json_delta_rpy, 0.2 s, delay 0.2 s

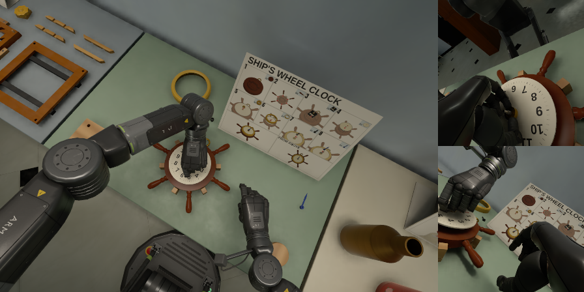R 477 -50 96, 37 32 -87, 77 42 48, 30, tips 14 16 125, 15 77 125, 6 43 74, -10 40 66, -22 39 59. L 492 144 61, 1 -1 -100, 91 41 0, 7, tips 18 -31 106, 18 -62 108, 6 -43 69, -9 -40 61, -21 -40 55. Base. Camera 361 9 788, 30 11 -95, 50 -86 6

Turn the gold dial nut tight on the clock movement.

{"right": {"position": {"x": -0.1, "y": -0.5, "z": 0.0}}, "left": {"position": {"x": -0.4, "y": -0.7, "z": 0.4}, "rotation": {"roll": -0.1, "pitch": -0.1, "yaw": -23.5}, "grip": 0.00, "ring": {"ring_x": 0.0, "ring_y": -0.9, "ring_z": -1.5}}}
